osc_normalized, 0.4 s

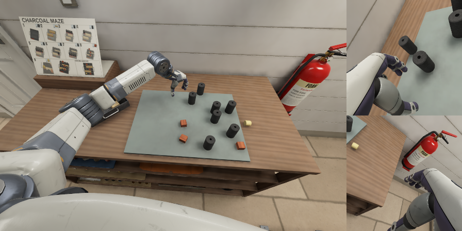R 360 -516 262, 0 0 -100, 100 0 0, 96, tips 15 -12 123, 21 106 124, 4 106 125, -13 107 122, -28 104 102. L 669 101 106, -1 0 -100, -81 58 1, 66, tips 15 -6 124, 23 -87 126, 6 -87 126, -10 -40 66, -21 -39 59. Base. Head 12 52. Camera 123 16 599, 60 13 -79, 21 -98 0

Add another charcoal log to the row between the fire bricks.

[0.000, 0.000, 0.000, 0.000, 0.000, 0.000, -1.00, 0.000, 0.000, 0.000, 0.000, 0.000, 0.000, 0.000, 0.000, 0.000, 0.000, 0.000, 0.000, 0.000, 0.000, 0.000, 0.085, -0.395, -0.013, 0.000, 0.000, 0.000, -0.38, 0.000, 0.000, 0.000, 0.000, 0.000, 0.000, 0.000, 0.000, 0.000, 0.000, 0.000, 0.000, 0.000, 0.000, 0.000, 0.000, 0.000, 0.000, 0.000, 0.000]
